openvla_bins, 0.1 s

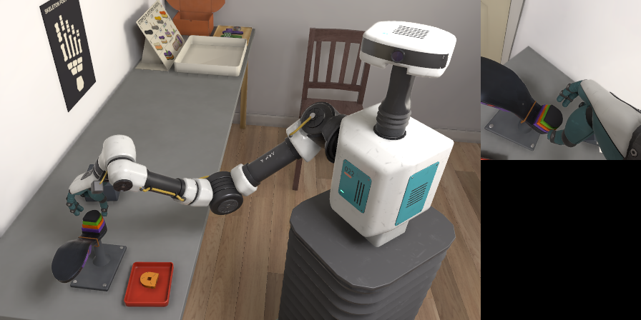R -404 137 1097, -3 80 60, -99 -10 8, 55, tips 14 10 125, 24 81 125, 6 79 126, -10 40 66, -22 39 60. Base. Camera 979, 2 -80 -60

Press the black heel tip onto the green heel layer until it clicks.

128 128 127 128 130 129 154 129 135 129 128 125 128 128 125 128 128 128 128 128 128 128 128 128 128
